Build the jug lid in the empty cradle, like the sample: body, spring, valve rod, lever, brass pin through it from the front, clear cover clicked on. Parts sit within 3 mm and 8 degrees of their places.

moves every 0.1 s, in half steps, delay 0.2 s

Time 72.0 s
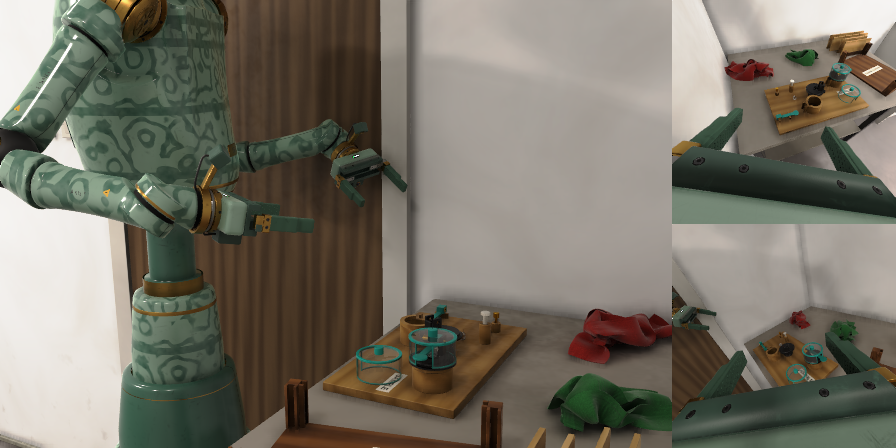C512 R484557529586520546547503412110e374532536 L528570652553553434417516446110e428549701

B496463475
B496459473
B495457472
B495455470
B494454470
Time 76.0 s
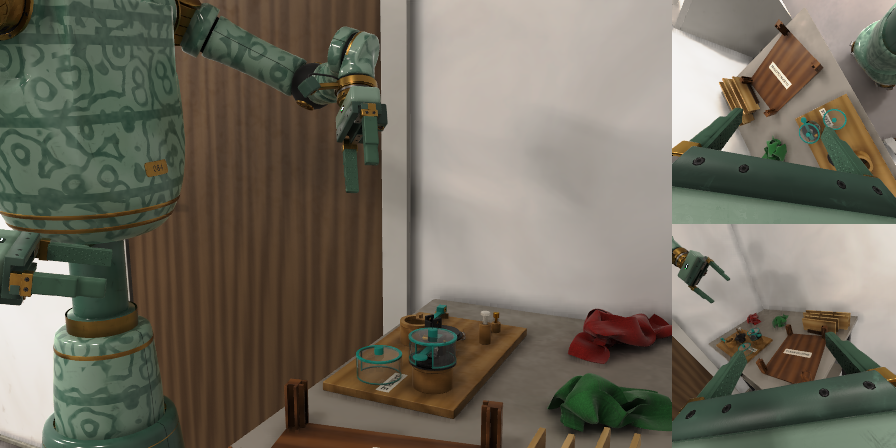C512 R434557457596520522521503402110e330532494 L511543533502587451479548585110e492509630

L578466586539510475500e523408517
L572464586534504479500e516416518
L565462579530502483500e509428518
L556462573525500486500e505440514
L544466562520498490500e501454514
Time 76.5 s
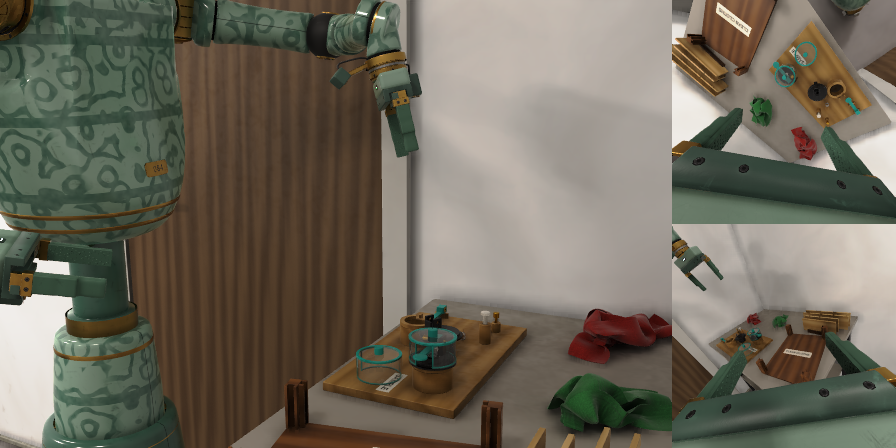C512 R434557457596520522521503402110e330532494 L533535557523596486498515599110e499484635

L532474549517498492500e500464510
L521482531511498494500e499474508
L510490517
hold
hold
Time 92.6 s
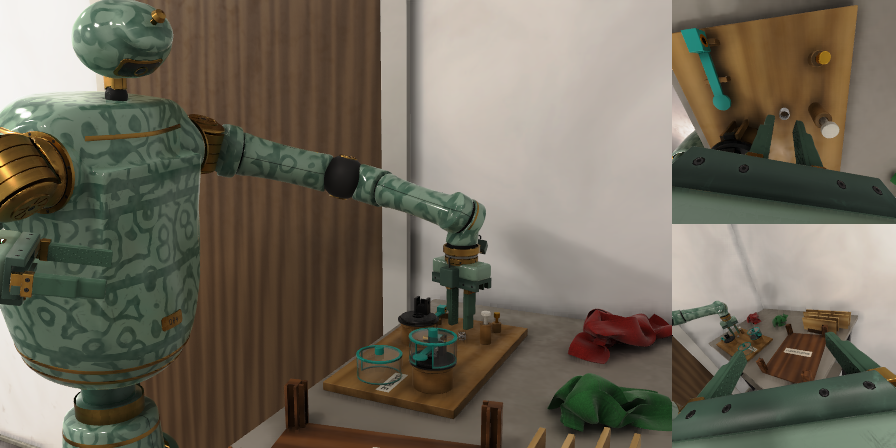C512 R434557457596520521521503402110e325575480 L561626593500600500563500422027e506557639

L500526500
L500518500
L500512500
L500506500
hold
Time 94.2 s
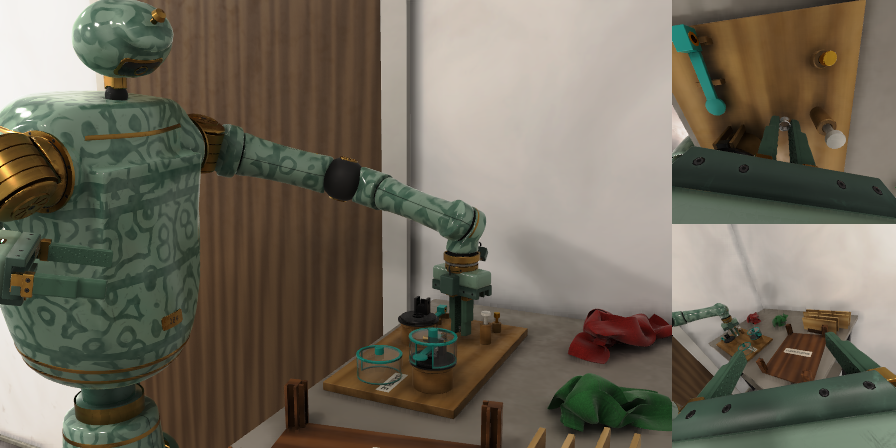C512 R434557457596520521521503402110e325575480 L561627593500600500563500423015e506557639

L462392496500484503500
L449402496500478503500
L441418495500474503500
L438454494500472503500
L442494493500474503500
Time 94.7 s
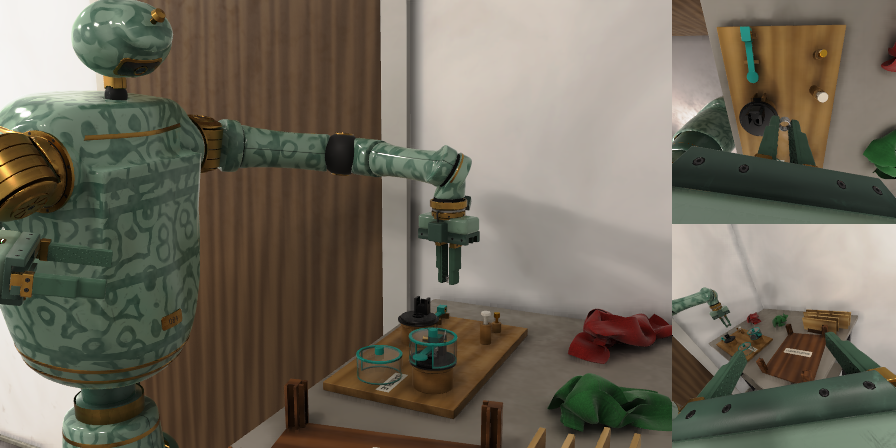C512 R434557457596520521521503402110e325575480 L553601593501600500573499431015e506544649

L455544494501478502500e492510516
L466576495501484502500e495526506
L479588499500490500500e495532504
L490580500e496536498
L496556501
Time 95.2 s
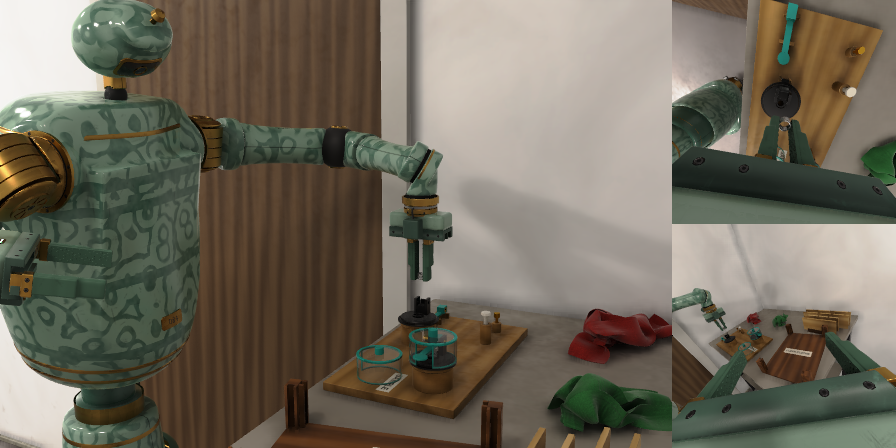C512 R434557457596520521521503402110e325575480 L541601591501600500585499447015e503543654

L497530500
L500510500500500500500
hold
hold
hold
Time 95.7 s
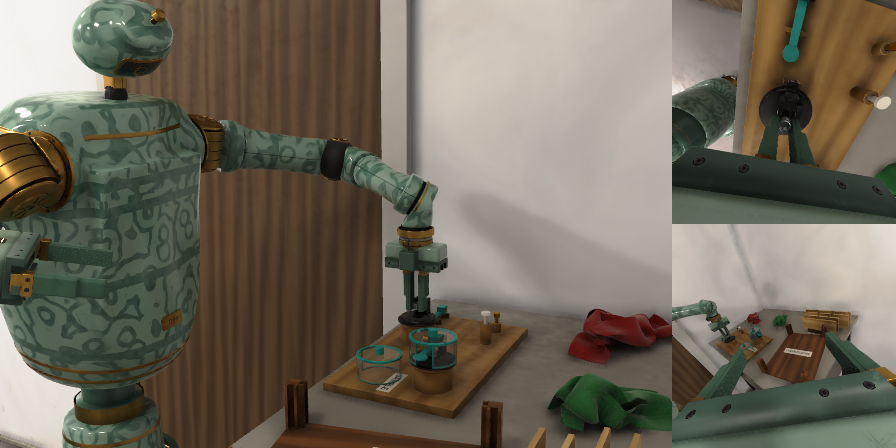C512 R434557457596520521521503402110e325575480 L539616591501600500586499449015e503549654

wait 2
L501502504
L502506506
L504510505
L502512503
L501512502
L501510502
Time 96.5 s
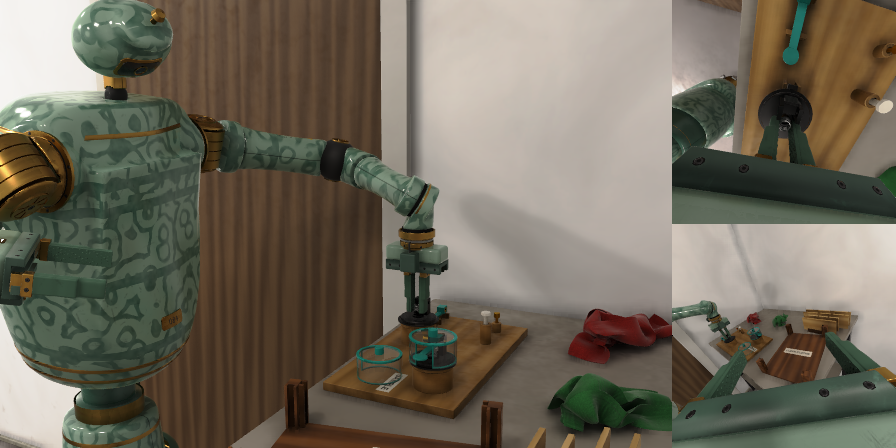C512 R434557457596520521521503402110e325575480 L540617592500600500586500449015e503549654

hold
hold
L498504501
hold
L498504501500500500513
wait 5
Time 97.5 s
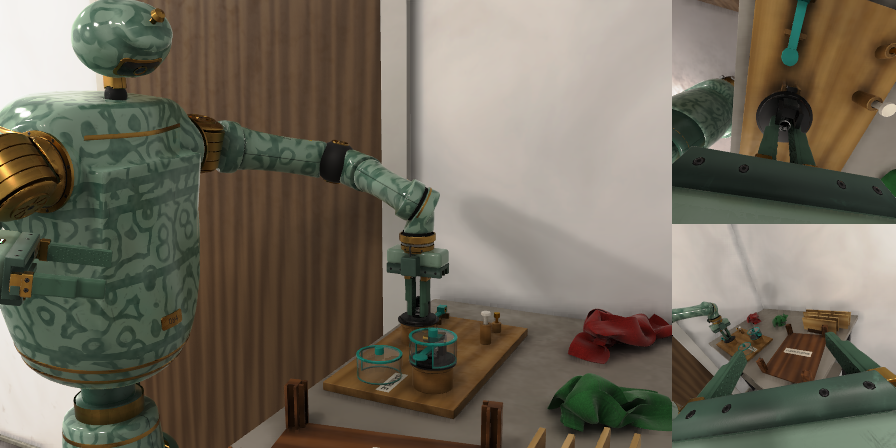C512 R434557457596520521521503402110e325575480 L540619592501600500586500449015e502550654

hold
hold
hold
hold
L502474499
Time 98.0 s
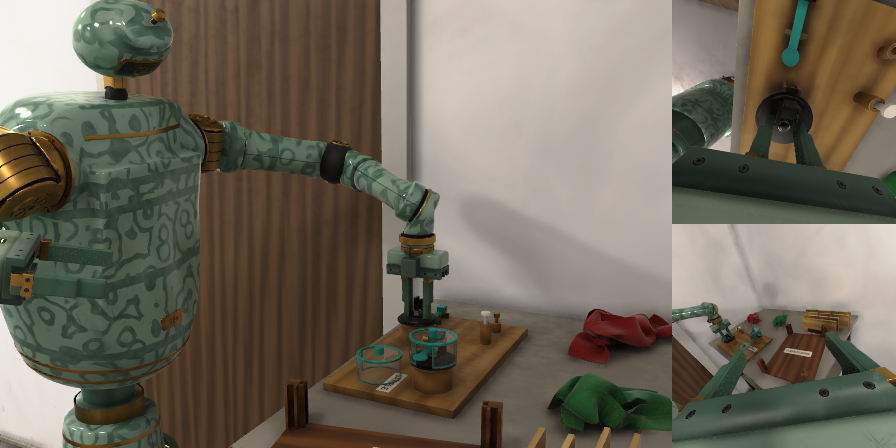C512 R434557457596520521521503402110e325575480 L540619592501600500586500449028e502550654

L503446498502500499505
L510420497503500498500
L520410493508500497500
L536418488512500493500
L551440484517500490500
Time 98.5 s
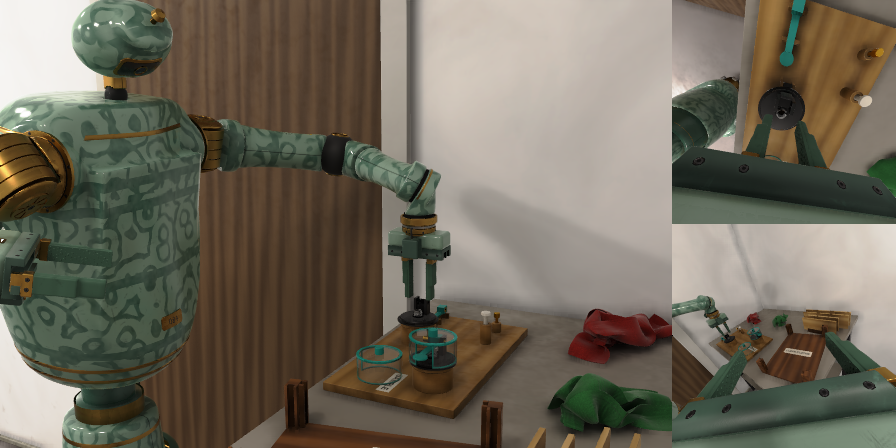C512 R434557457596520521521503402110e325575480 L541610592501600501586499449033e503546654

L566474480522500489500
L579504478525500486500
L584536479526500485500
L580558482525500483500
L563564490520502487500
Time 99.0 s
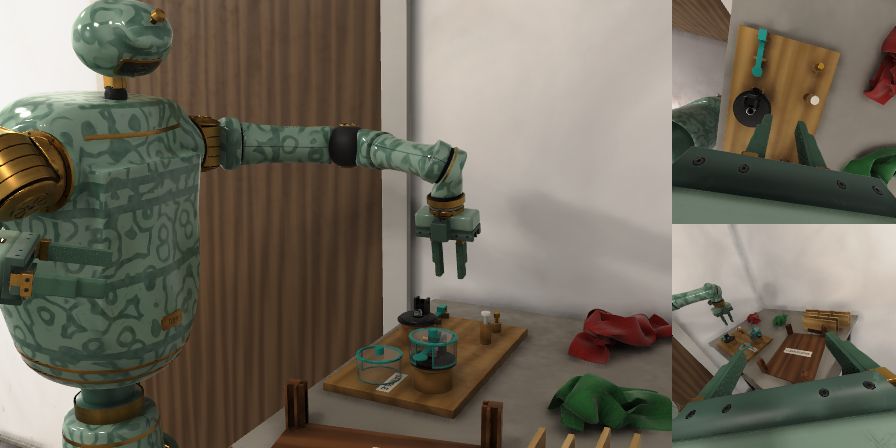C512 R434557457596520521521503402110e325575480 L557599587511597519586500449033e509540639

L546558498514502489500
L527542502
L514526505504500495500
L505512504
hold
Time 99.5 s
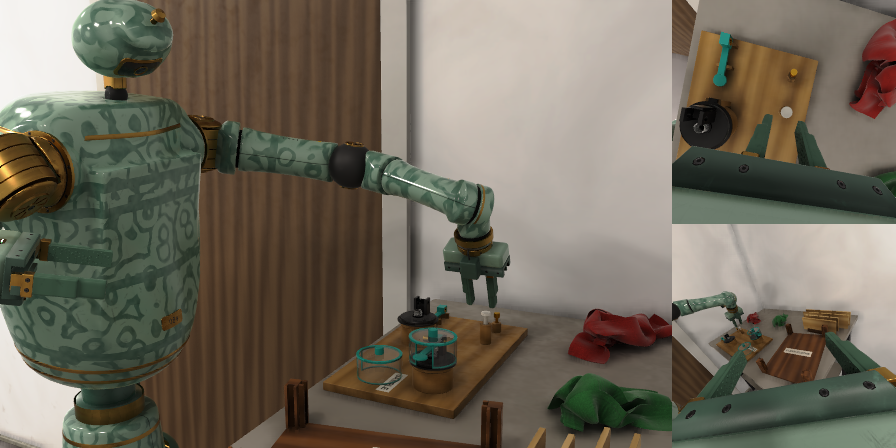C512 R434557457596520521521503402110e325575480 L570612585519593532586500449033e510548620

hold
hold
hold
L504510505
L507520510
L507526510
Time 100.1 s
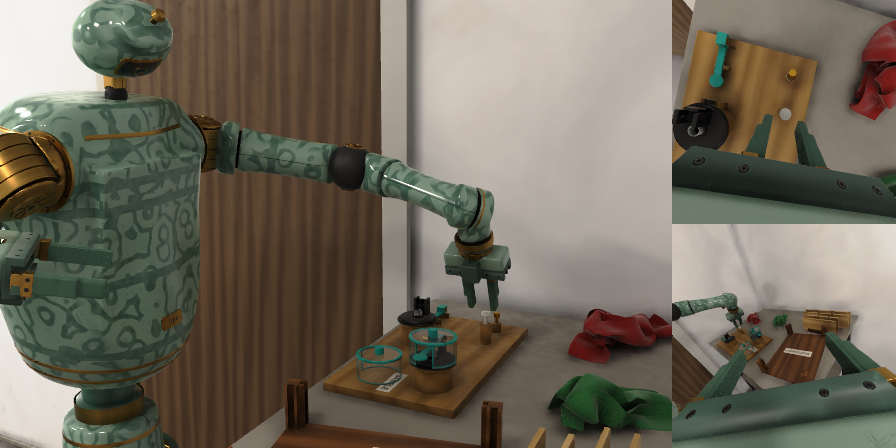C512 R434557457596520521521503402110e325575480 L571613585520592533586500449033e510549619

L504524509
L503516508
L502510506
hold
hold
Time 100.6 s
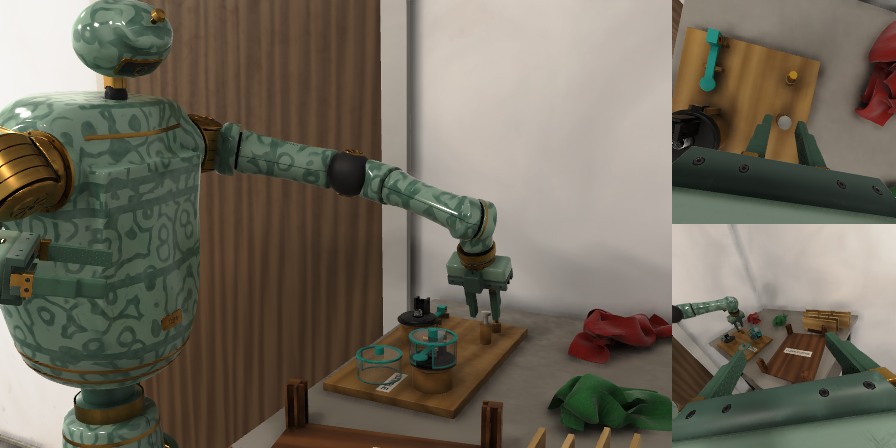C512 R434557457596520521521503402110e325575480 L572618588520592533586500449033e509552618

hold
L500498500500500500478
hold
L500500500
hold
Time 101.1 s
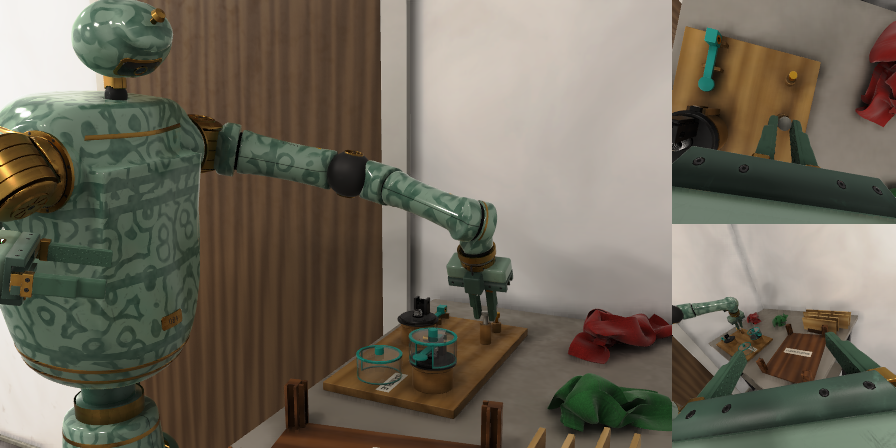C512 R434557457596520521521503402110e325575480 L572619588520593532586500449017e509552618

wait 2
L498480501
L498460501
L500444500e505466514
L496440501
L478432504
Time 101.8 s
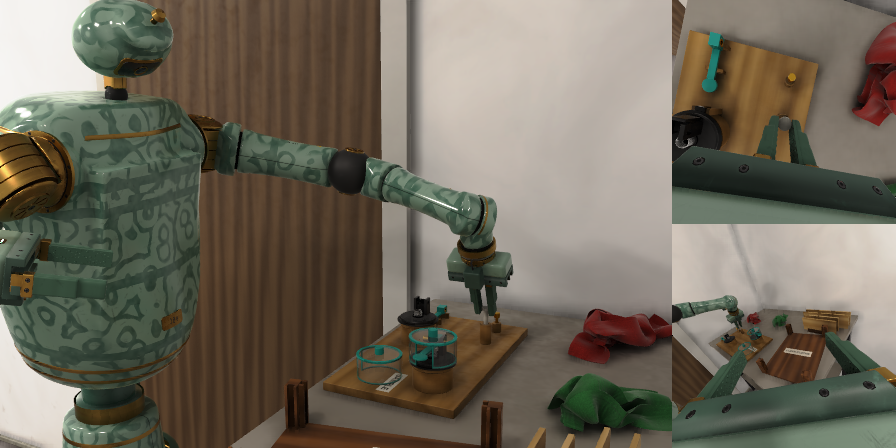C512 R434557457596520521521503402110e325575480 L572615588520592532586500449016e509550619

L458426504
L443420508
L432418509
L423424511
L418436512
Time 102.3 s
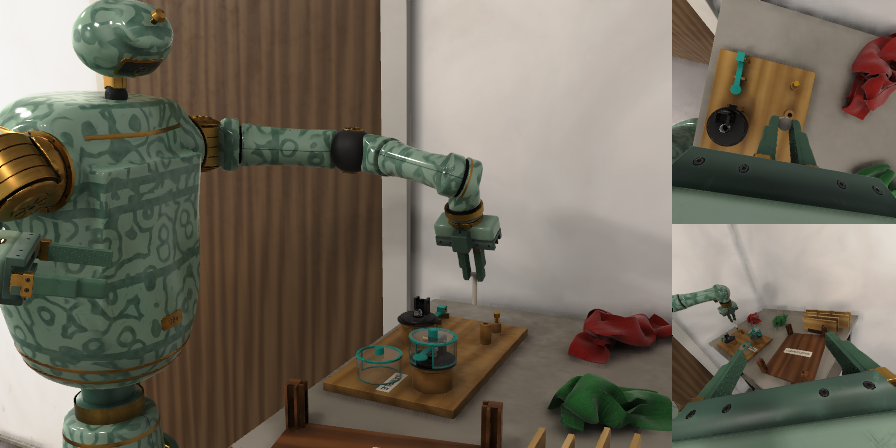C512 R434557457596520521521503402110e325575480 L565597589521592532586499449016e510540629

L423460511
L430490508
L445528507
L458558507
L474572505
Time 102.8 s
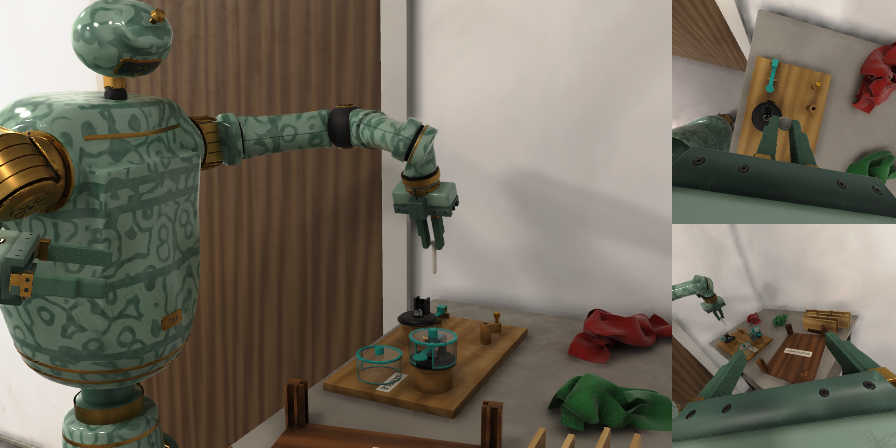C512 R434557457596520521521503402110e325575480 L546584591521592532586499449016e508530642

L487568502
L494548499
L499526498
L500510500
hold
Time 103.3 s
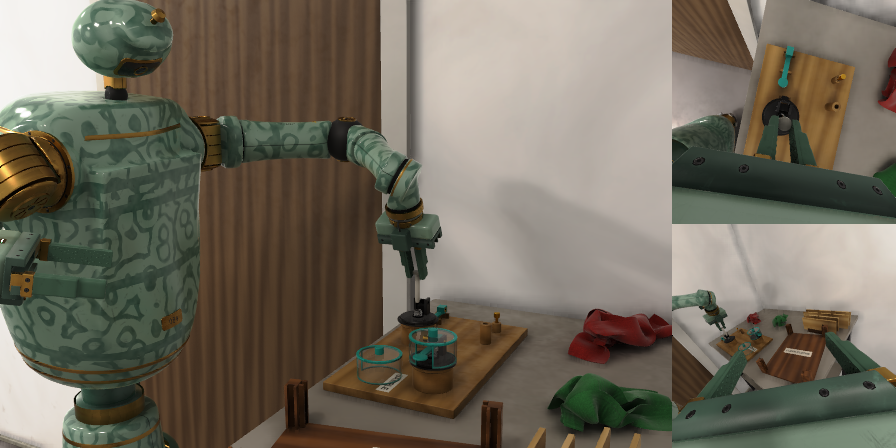C512 R434557457596520521521503402110e325575480 L540599592520592533586500449016e508538643

hold
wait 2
L501504502
L502508503
L502516503
L502520503
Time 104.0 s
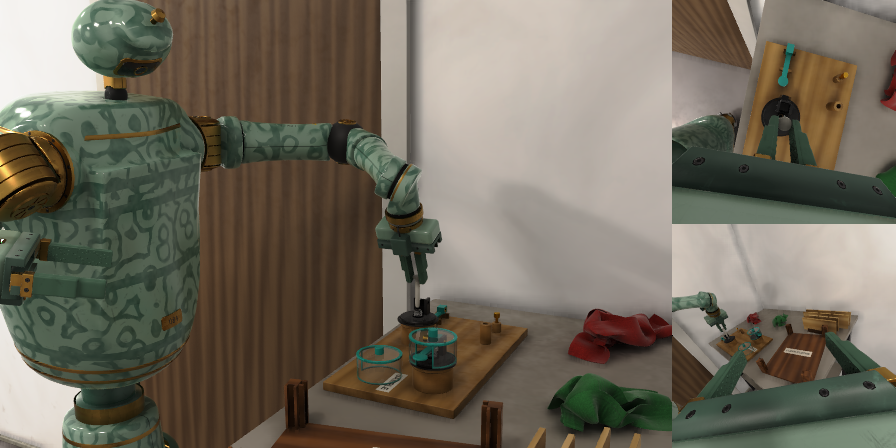C512 R434557457596520521521503402110e325575480 L540601592520592532586499449016e508539643

L501524502
L500526500
L500530500
L500536500
L498540501
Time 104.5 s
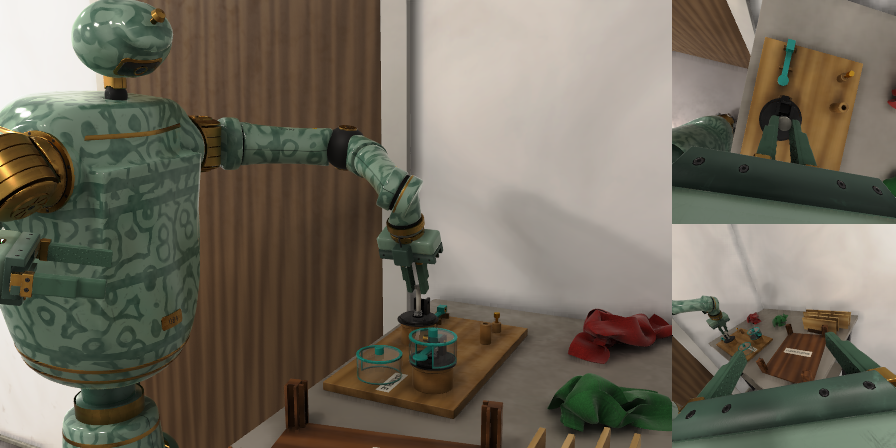C512 R434557457596520521521503402110e325575480 L541606593520592532586500449016e508542643

L498540501
L500532500
L500520500
L500508500
hold
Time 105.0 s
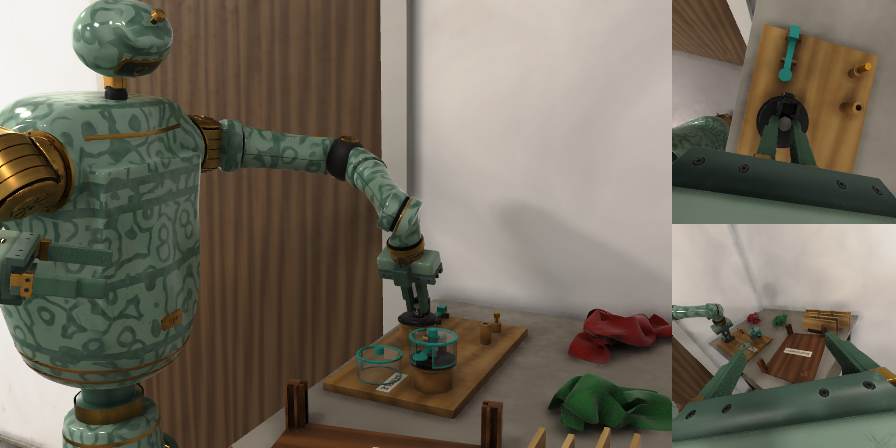C512 R434557457596520521521503402110e325575480 L540616593520593532586500449016e507547642

hold
L498502501500500500516
hold
hold
hold
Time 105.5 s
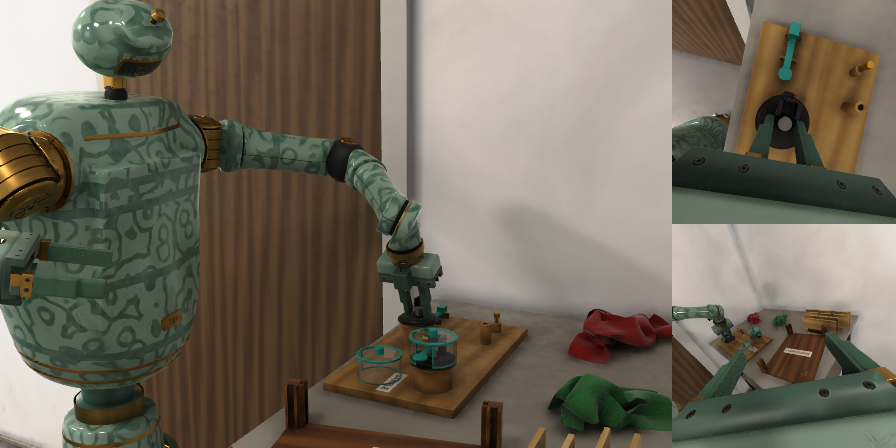C512 R434557457596520521521503402110e325575480 L540618593520592532586499449032e507548642

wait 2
L499474498
L497450500498500501495
L502440513
L513454533
L526480558498500501500
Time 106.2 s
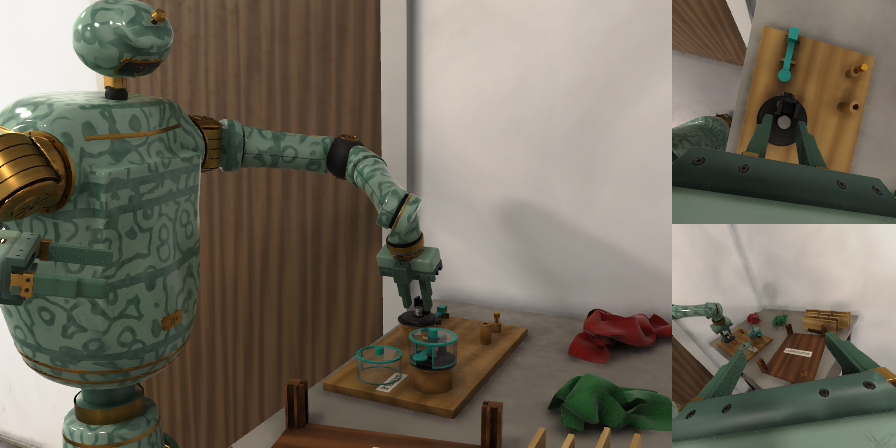C512 R434557457596520521521503402110e325575480 L540615593520592532586499449032e507545643

L535508576497500502500
L540536585497500502500
L539554581
L532562566
R500500500 L525560549
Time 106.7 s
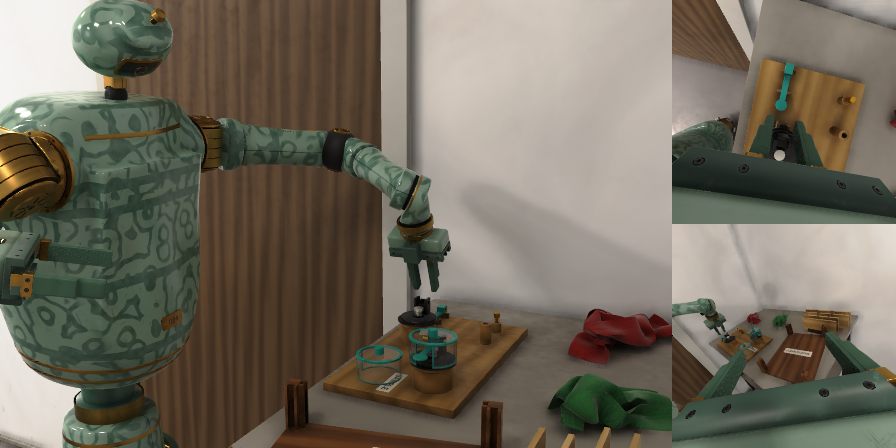C512 R434557457596520521521503402110e325575480 L547611608518594530586500449027e503544654

L513542528
L507524512
L502510503
L500504500498500501500
hold
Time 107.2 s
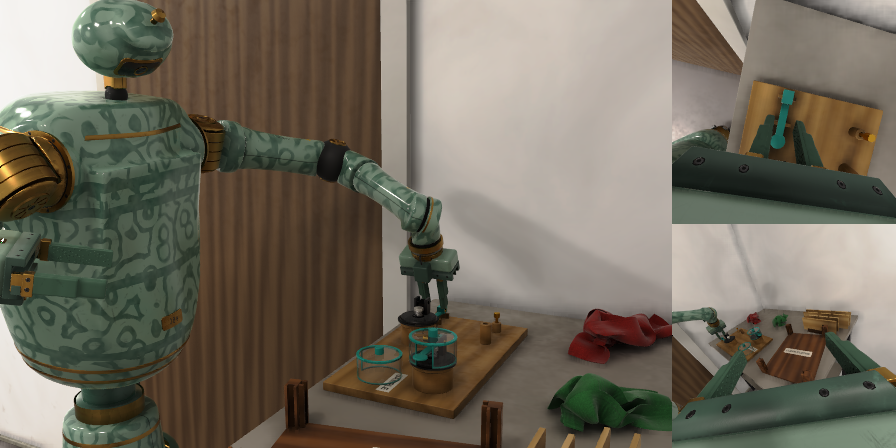C512 R434557457596520521521503402110e325575480 L553623619518594530586500449027e500550658

hold
hold
L500510503
L500520507
L502526509e500504497
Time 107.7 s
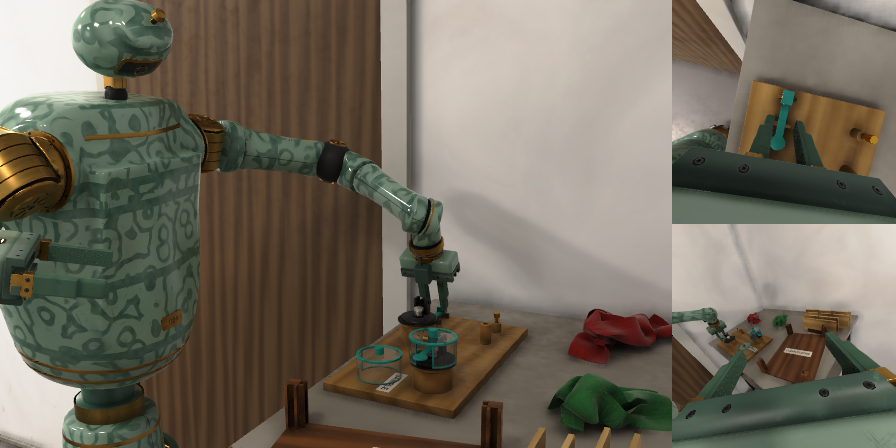C512 R434557457596520521521503402110e325575480 L553624619518594529586500449027e500550658

L503524508
L504516505
L502510503
hold
hold
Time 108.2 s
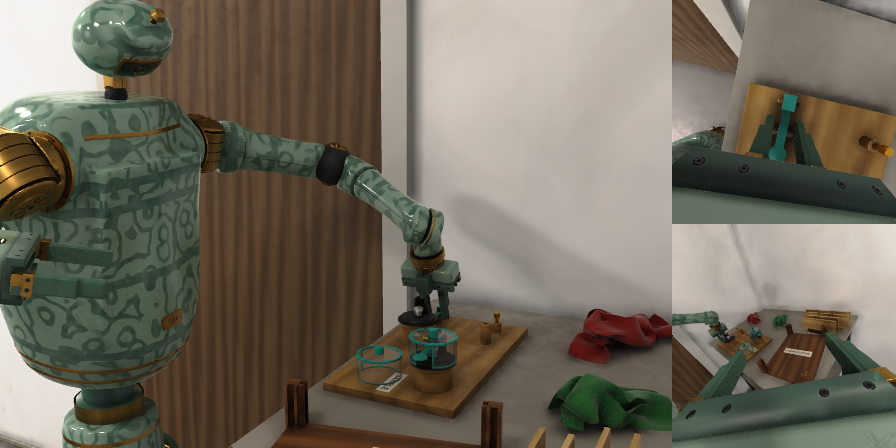C512 R434557457596520521521503402110e325575480 L554629621517594530586500449027e500552657

hold
L498500501500500500473
hold
hold
hold
hold
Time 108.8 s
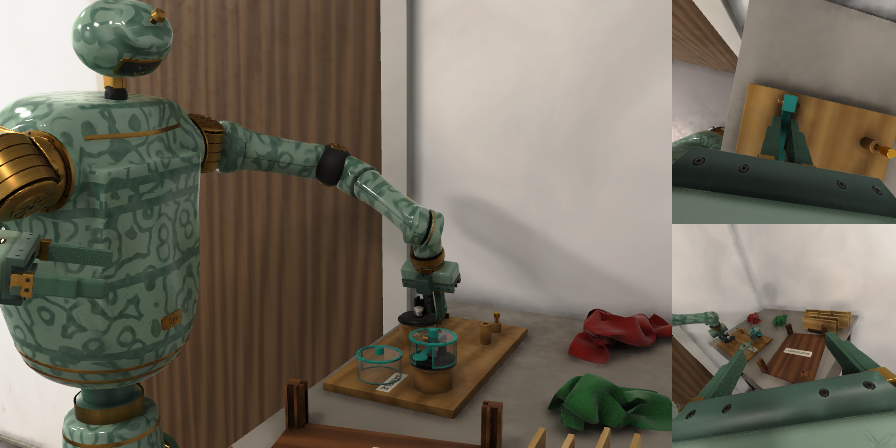C512 R434557457596520521521503402110e325575480 L554630621517594529586500449011e500552657

hold
L499472498499500498500
L498442494
L492414483498500497500
L484404469498500494500
L472410446494500489500
L464426427492500486500
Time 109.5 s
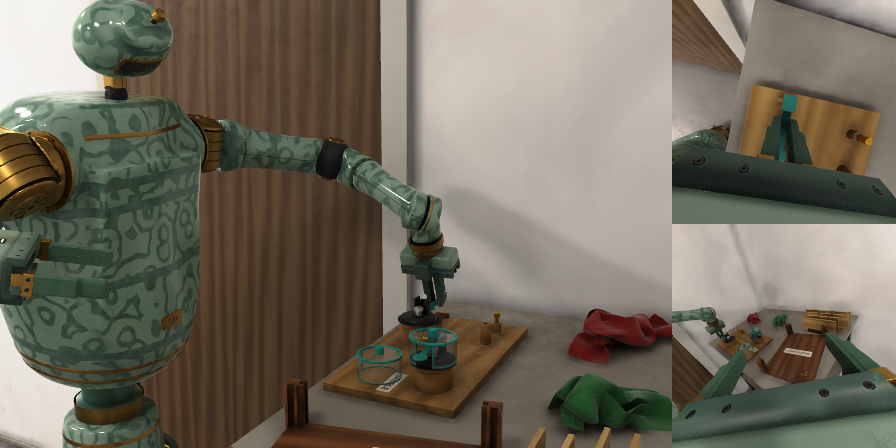C512 R434557457596520521521503402110e325575480 L553620619519594528586498449011e500548660

L457454410490500483500
L455482404488500481500
L459512413490502483500
L466528433490502487500
L480530460494500492500
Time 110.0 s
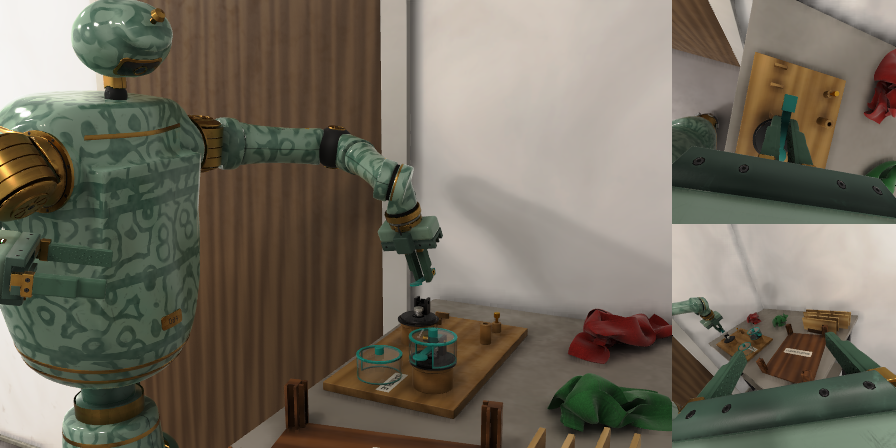C512 R434557457596520521521503402110e325575480 L544604600532592521584482449011e502543657

L491522484
L498510497
hold
L500500500
hold
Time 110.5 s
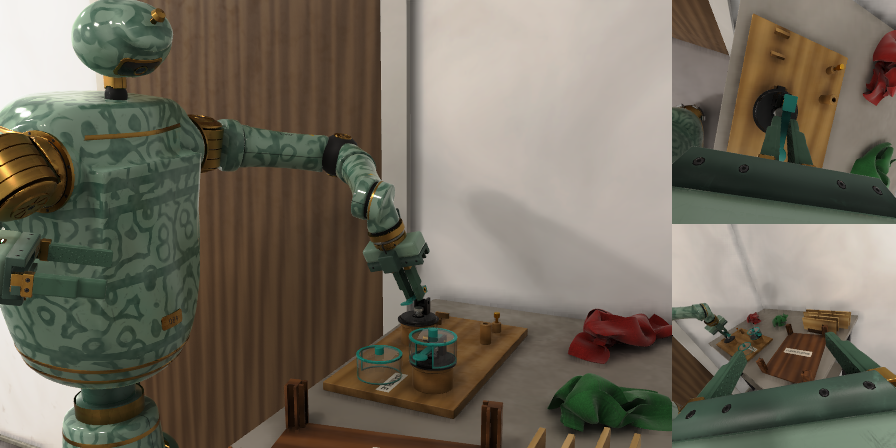C512 R434557457596520521521503402110e325575480 L539610590538591517583474450011e504546652

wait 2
L500504500498500501500
L502508499497500502500
L502510499
L500508500
L496504501
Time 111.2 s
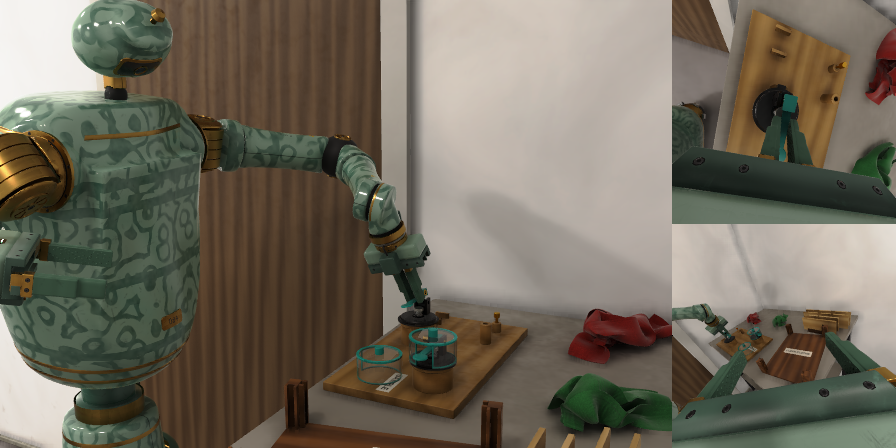C512 R434557457596520521521503402110e325575480 L539611590537591516583475450011e504547652

L495500504501500502500
L497500502506500508500
L498502501508500514500
L499502498510500517500
L500500500510500517500
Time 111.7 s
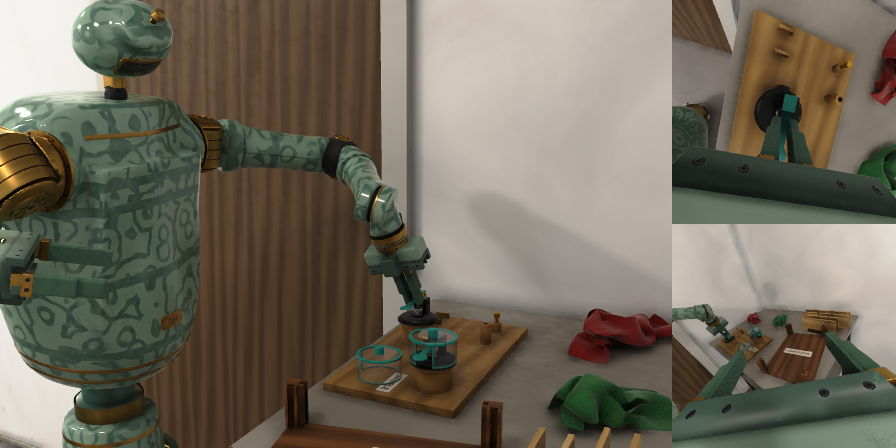C512 R434557457596520521521503402110e325575480 L539612590534592518584479450011e504547651

L500502500510500517500e511488474
L500504500509500516500
L500506500507500512500
L500510500504500509500
L500512500
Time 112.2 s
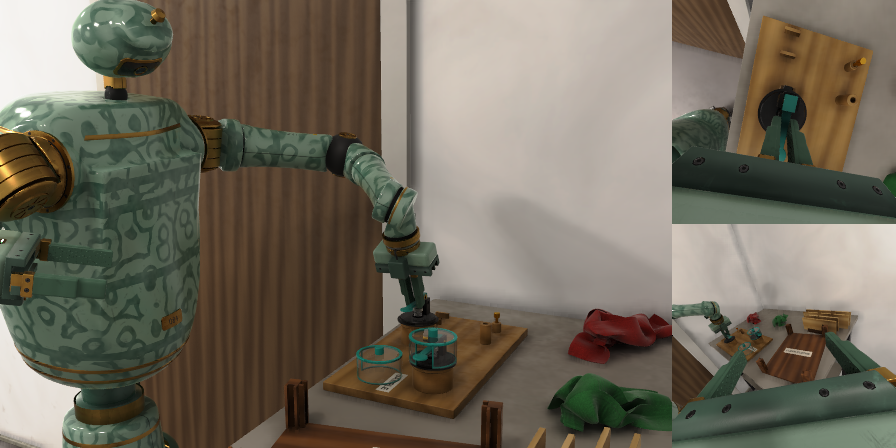C512 R434557457596520521521503402110e325575480 L539613590520594527586496448011e507545645

L501512502501500502500
hold
hold
hold
hold
hold
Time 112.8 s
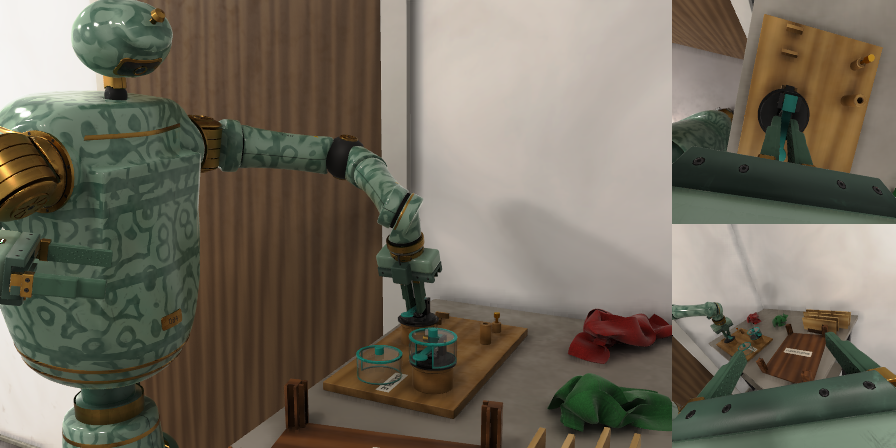C512 R434557457596520521521503402110e325575480 L539615591517594528586500448011e507547643

L500500500500500500516
hold
hold
L498500501
hold
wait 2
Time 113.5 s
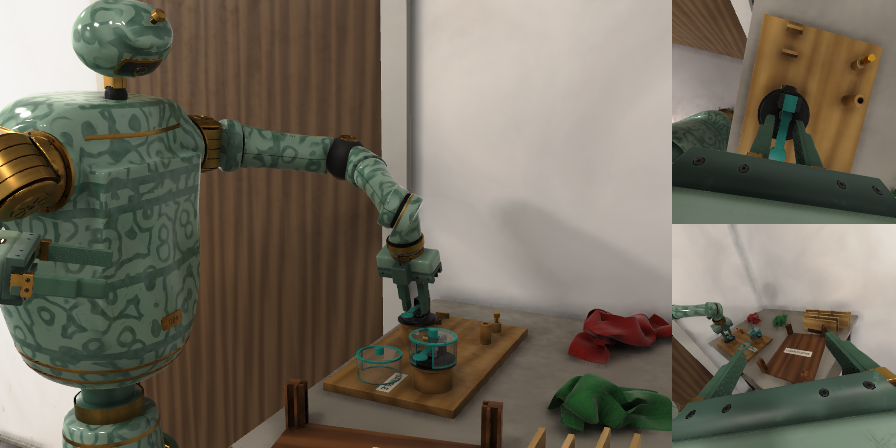C512 R434557457596520521521503402110e325575480 L539616591517594528586500448027e507547643

L506480501495494504500
L516464501491486504500
L538460511480468507500
L557470522473454511500
L571482531466446511500
L577496532462442506500
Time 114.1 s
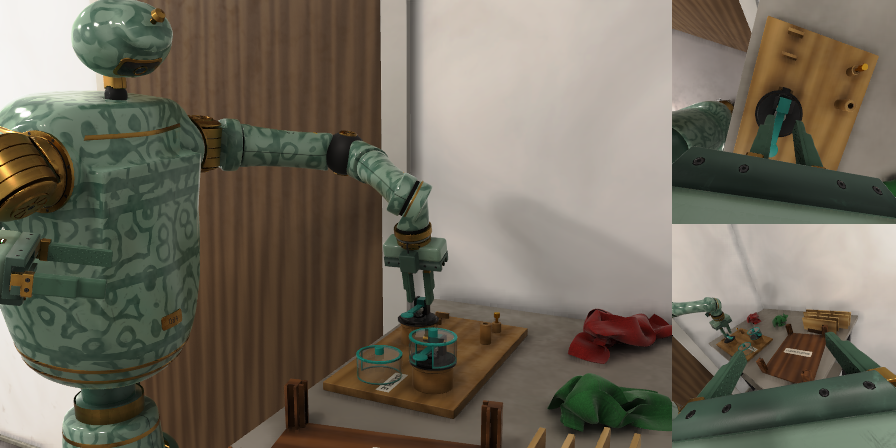C512 R434557457596520521521503402110e325575480 L543610591511597523591500458027e507544644

L581504534461440502500
L582512536460440497500
L584520534460440493500
L584526534463442491500
L575532529469448489500
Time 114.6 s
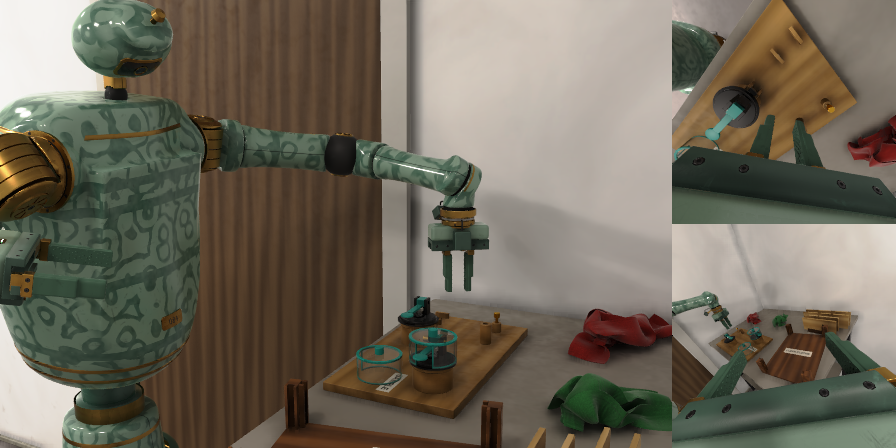C512 R434557457596520521521503402110e325575480 L563609599501600493600500509027e505546649

L560536520476460488500
L537530509486476491500
L518518501494488495500
L506510498
hold
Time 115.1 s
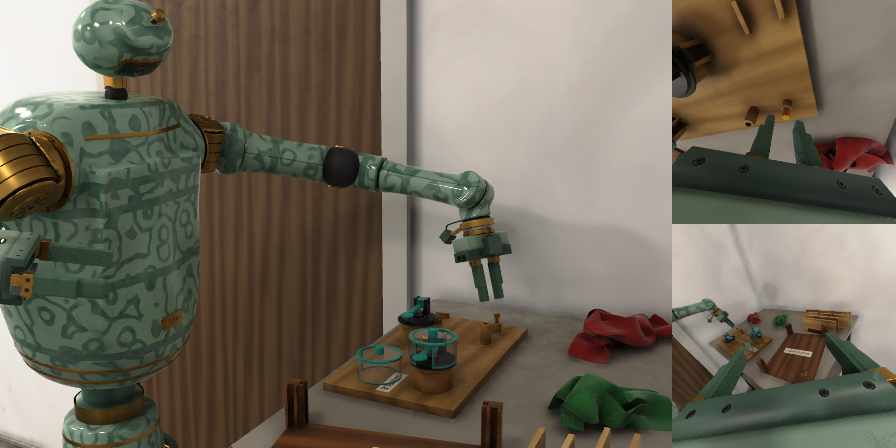C512 R434557457596520521521503402110e325575480 L579617605515594471588501547027e504553648

hold
hold
hold
L501510494
L501520492
L503526490
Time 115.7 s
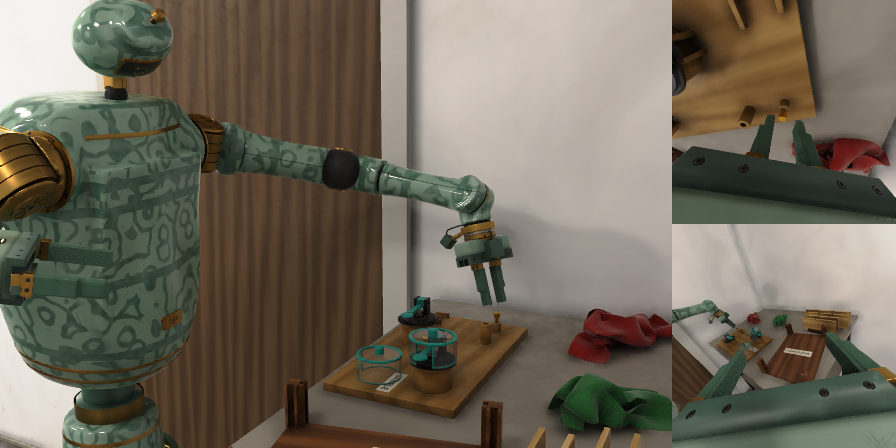C512 R434557457596520521521503402110e325575480 L580619605517594470587500549027e504553648

L503522490
L502516493
L502510496
hold
hold
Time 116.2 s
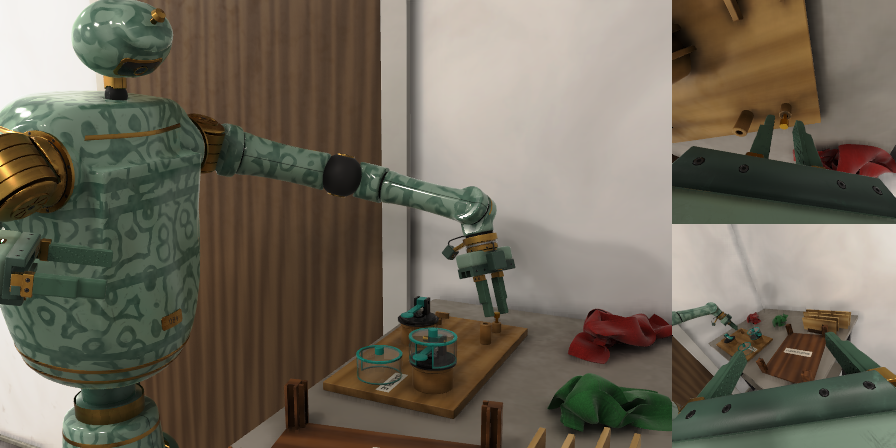C512 R434557457596520521521503402110e325575480 L581624603517594470587500549027e505556644

hold
L498498501500500500473
hold
L500500500
hold
hold
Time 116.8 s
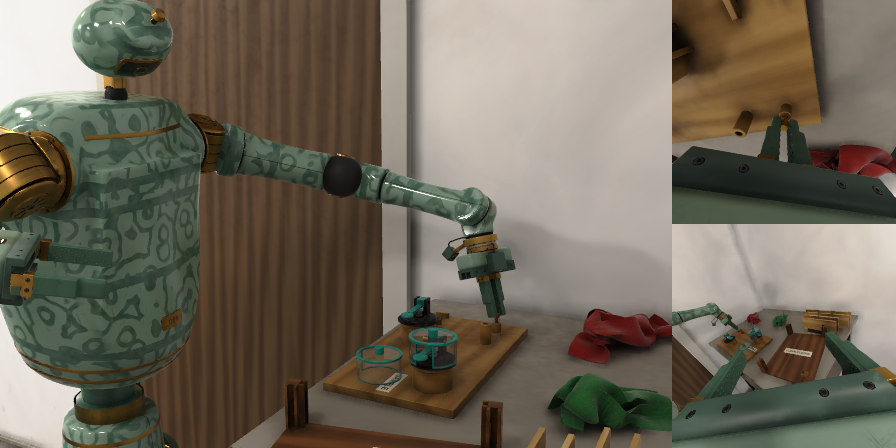C512 R434557457596520521521503402110e325575480 L581624603517594470587500549010e505556643

hold
L500478500
L497460500500504497500
L485458504502518486500
L470472507503534475500e474484578
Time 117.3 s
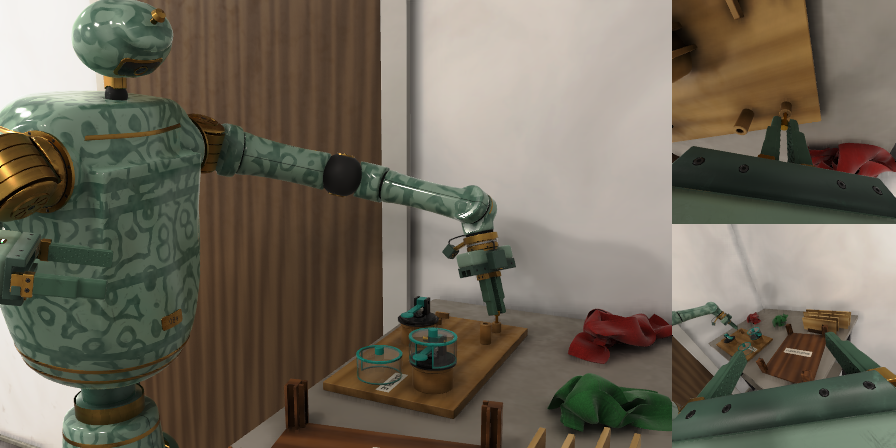C512 R434557457596520521521503402110e325575480 L581623603517594470587500549010e505556643

L458480511503548465500
L450484510506558458500
L449486509509560456500
L449488509513558455500
L452490509517556452500
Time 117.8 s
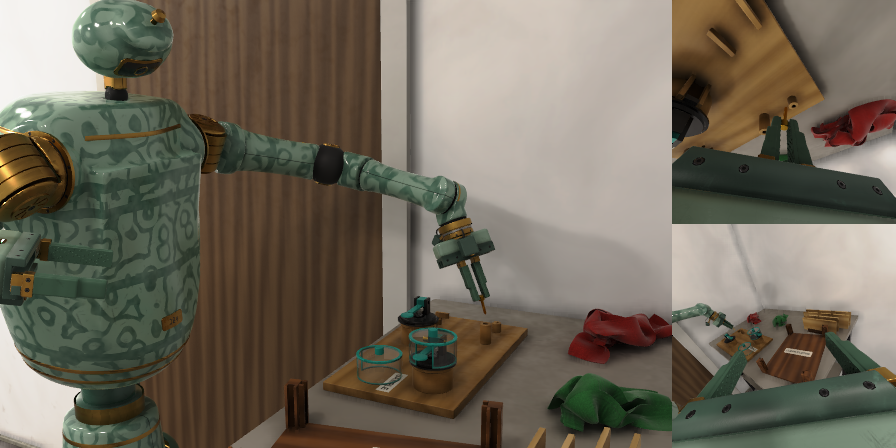C512 R434557457596520521521503402110e325575480 L572616605531589465595472513010e497552662

L449492509518556451500
L449492509521554451500
L450492507523552450500
L452494506525550451500
L452494506529548448500
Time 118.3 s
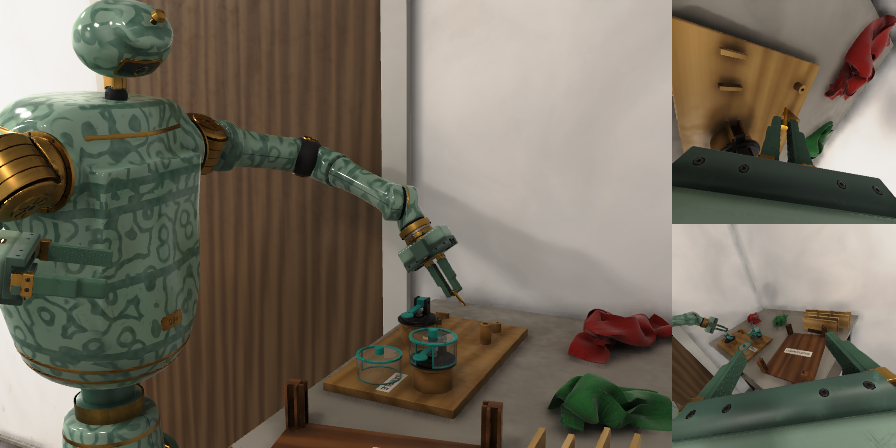C512 R434557457596520521521503402110e325575480 L559613607548577459568437462010e485550679

L452494506530544447500
L451494505533542447500
L452496503535540446500
L454498502536540445500
L454498502539538445500
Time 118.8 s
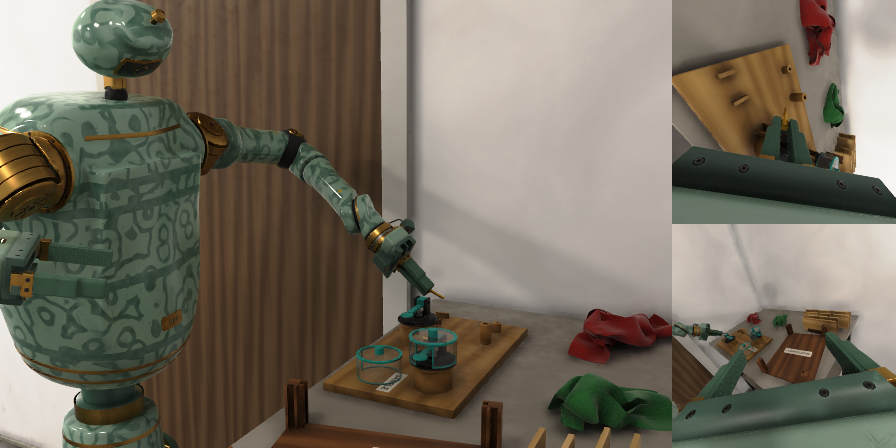C512 R434557457596520521521503402110e325575480 L547612609563563455513433427010e475546687

L456498501541534444500
L458498497541530444500
L458502491542528446500
L465506484540524450500
L473512478535520456500
